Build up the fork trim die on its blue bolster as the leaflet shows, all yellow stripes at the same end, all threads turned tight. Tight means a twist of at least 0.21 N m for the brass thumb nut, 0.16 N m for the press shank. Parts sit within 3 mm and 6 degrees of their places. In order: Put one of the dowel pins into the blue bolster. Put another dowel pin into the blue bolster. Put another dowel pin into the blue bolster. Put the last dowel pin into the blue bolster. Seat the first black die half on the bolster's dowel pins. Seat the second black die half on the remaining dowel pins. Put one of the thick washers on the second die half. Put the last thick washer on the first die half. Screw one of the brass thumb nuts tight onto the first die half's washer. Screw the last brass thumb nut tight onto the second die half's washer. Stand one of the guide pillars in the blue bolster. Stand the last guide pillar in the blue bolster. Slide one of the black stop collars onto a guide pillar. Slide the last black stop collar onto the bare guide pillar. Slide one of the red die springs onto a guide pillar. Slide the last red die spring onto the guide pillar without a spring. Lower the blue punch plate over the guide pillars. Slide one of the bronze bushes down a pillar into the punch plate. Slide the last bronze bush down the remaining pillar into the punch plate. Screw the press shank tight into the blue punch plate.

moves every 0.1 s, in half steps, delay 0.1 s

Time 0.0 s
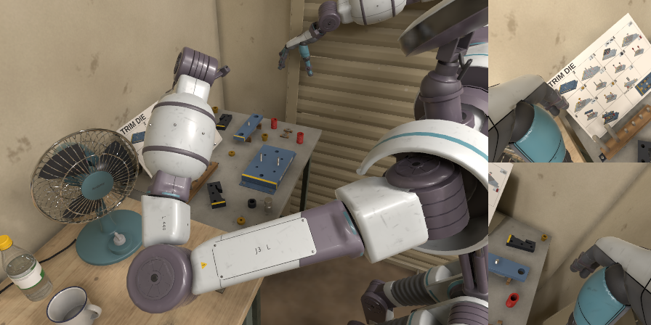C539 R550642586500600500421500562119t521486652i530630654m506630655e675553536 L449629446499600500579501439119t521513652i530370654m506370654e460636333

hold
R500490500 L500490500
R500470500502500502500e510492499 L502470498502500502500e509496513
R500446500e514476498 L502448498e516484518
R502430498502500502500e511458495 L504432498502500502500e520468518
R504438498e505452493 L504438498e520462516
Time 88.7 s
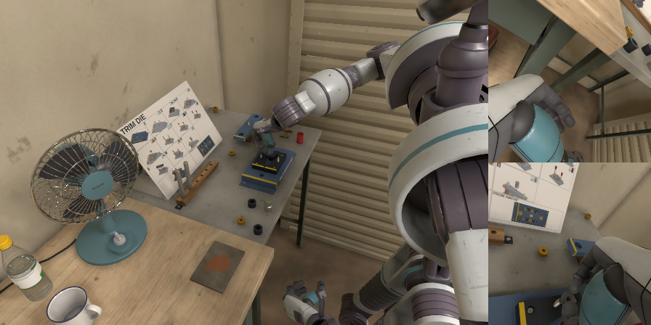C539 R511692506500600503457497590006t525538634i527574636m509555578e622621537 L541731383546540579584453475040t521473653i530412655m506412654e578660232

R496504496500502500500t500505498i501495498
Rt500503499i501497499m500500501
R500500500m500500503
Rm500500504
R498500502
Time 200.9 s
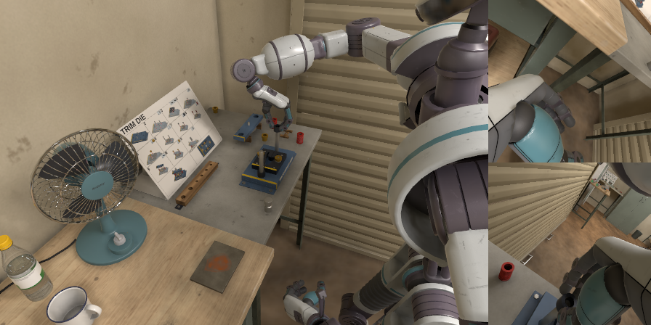C539 R526673520506600500594494465019t522536653i534575655m509576654e601599543 L541731383546540579584453475040t521473653i530412655m506412654e578661232

R500580500e484518496
R500586500e485524494
R500580500502500500500e485526494
R500556500
R502538498
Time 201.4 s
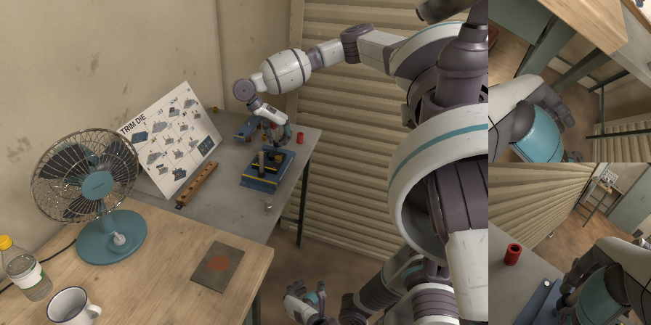C539 R526692520507600500594493465019t522536653i534575655m509576654e597604542 L541731383546540579584453475040t521473653i530412655m506412654e578660232

R500520498
R500512500
hold
hold
hold
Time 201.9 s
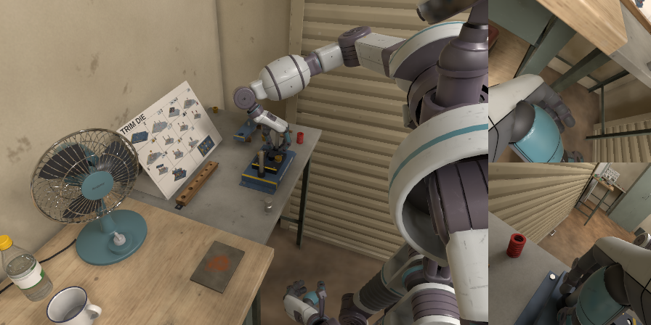C539 R526696520507600500594494465019t522536653i534575655m509576654e597605541 L541731383546540579584453475040t521473653i530412655m506412654e578660232

R500502500500502500500t500509498i499494499m500496499
R500502500500506500500t500503500i500498500m500499500
R500500500500508500500t500499500i500500499m500501500
R500502500500508500500i500501500
R500502502500508500500t500499500m500501500
R500500502500506500500i500501500m500501500
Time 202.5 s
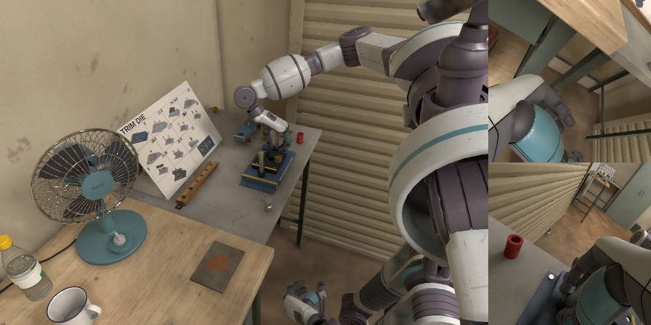C539 R526697520507600500592494460022t521534653i535577655m509577655e597605541 L541731383546540579584453475040t521473653i530412655m506412654e578660232

R500500500500506500500t500497500i499503500m500503500
R500498500500506500500t501493499i500509499m500509499
R500486500t500491499i499513499m500511499
R500470500498502500500t500494500i499510500m500508500
R500442498t500498500i499504500
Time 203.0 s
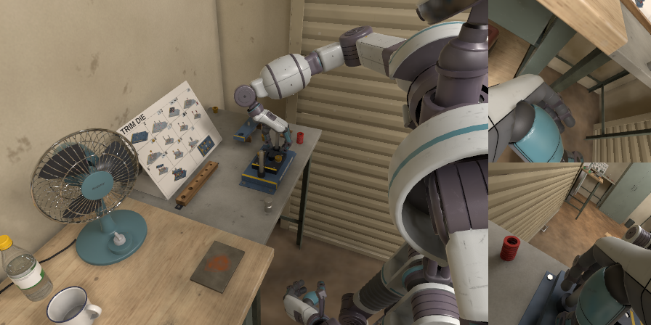C539 R526694520507600500590494456042t521526653i534589654m509588654e598604542 L541731383546540579584453475040t521473653i530412655m506412654e578660232

R502418500t500501500
R502402500
R502404500e513466506
R502420502500502500500
R505444509500504500500
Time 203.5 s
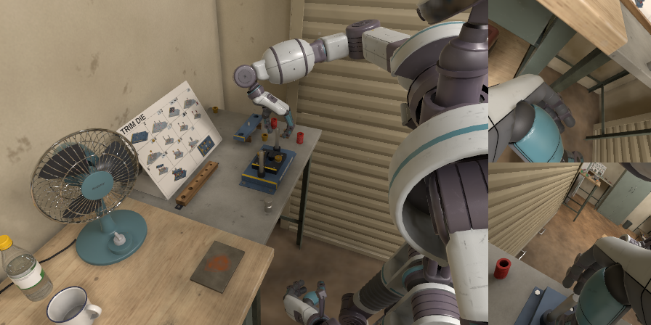C539 R527673520506600500590494456042t521526653i533589654m509589654e603597543 L541731383546540579584453475040t521473653i530412655m506412654e578660232

R522482523500510498500
R538514541500518498500
R554544557498526500500
R561560563498530502500
R565568566498530502500
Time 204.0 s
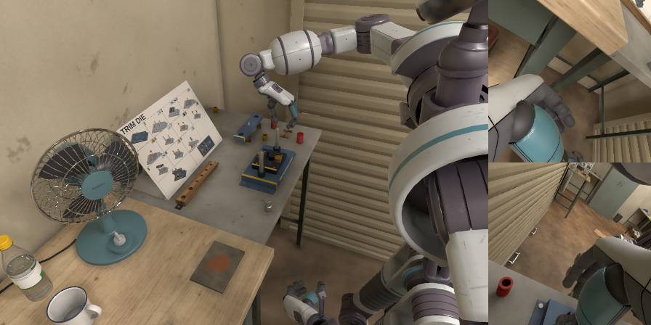C539 R535674529506600498582494443042t521526653i533589654m509589654e614595544 L541731383546540579584453475040t521473653i530412655m506412654e578660232

R561568563500530502500
R554558557500526502500
R547548548502522502500
R532532534502516502500
R522518521500510500500
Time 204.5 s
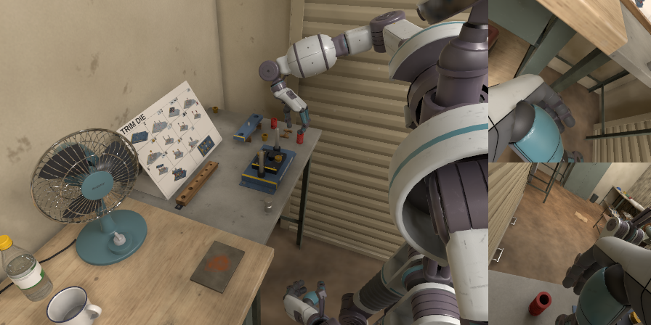C539 R549689543504600497566495425042t521526653i533589654m509589654e625593543 L541731383546540579584453475040t521473653i530412655m506412654e578660232

R509506509500504500500
hold
hold
hold
hold
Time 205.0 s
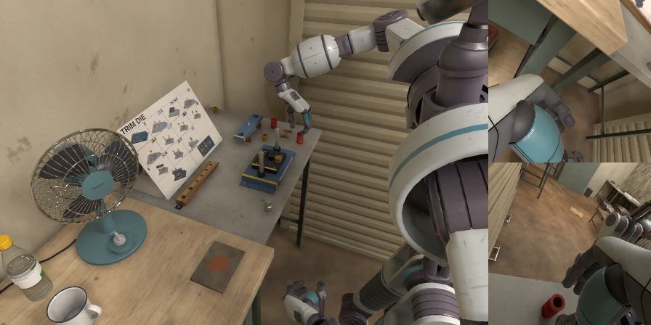C539 R551691545504600496564495423042t521526653i533589654m509589654e625593543 L541731383546540579584453475040t521473653i530412655m506412654e578660232

R508506503t500503500i500497500m500498500
R516514504t500502500i500499500m500499500
R516528504t500500501
R508536503t500499500
R502532502t500504500i500498500m500498500
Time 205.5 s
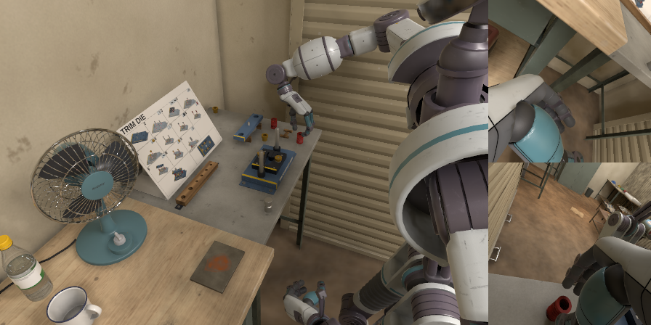C539 R554696546504600496564495424040t521527653i533588654m509588654e626594543 L541731383546540579584453475040t521473653i530412655m506412654e578660232

R500522500t500501500i500499500m500499500
R500512500t500503500
Rt500499500
hold
Rt500499500
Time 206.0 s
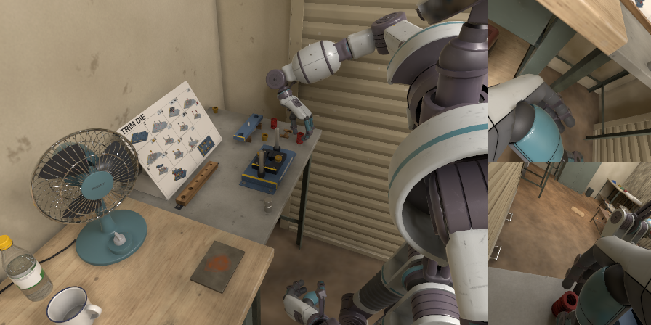C539 R554699546504600497564495424037t521529653i533587654m509587654e625595543 L541731383546540579584453475040t521473653i530412655m506412654e578660232

Rt500501500i500499500m500499500
Rt500504500i500496500m500495500
hold
Rt500504500i500496500m500495500
Rt500504500i500496500m500495500
Ri500496500m500495500
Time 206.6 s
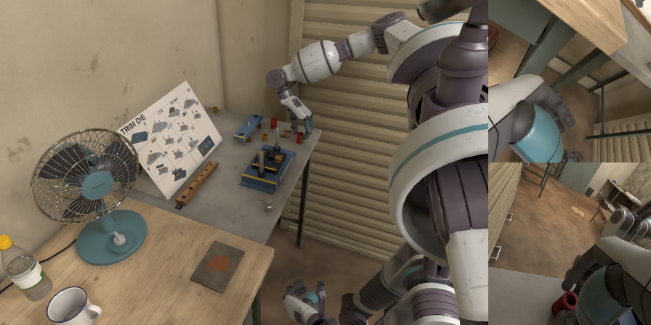C539 R554699546504600497564495424027t522534653i533582654m509581654e625595543 L541731383546540579584453475040t521473653i530412655m506412654e578660232

Rt500503500i500496500m500495500
Rt500504500i500496500m501500500
Rt500499500i500496500
Ri500498500m500501500
Rt500504499m500496499
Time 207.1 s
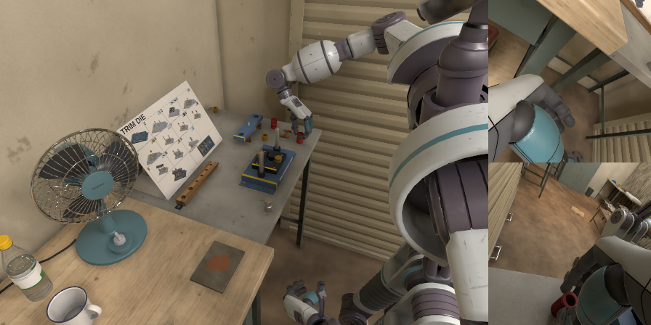C539 R554699546504600497564495424022t522535653i534577655m509579655e625595543 L541731383546540579584453475040t521473653i530412655m506412654e578660232

Rt501510498i500498499m499495498
R500498500t500507499i500499499m500497499
R498488498t500507499i500498499m500497499
R495472495t500507498i499497499m500496499
R485450486
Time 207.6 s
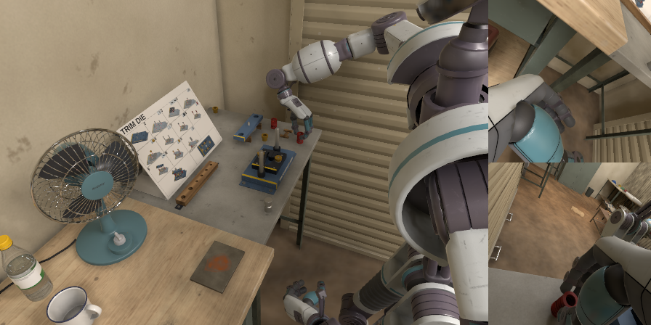C539 R553697546504600497564495424020t522537653i534577654m509578654e625594543 L541731383546540579584453475040t521473653i530412655m506412654e578660232

R477430475t500508498i499496499m500495498
R464418464t500509498i499495499m500494498
R455414458500500500500t500510498
R447418452t501511497i499495499m499494498e479488504
R444422449
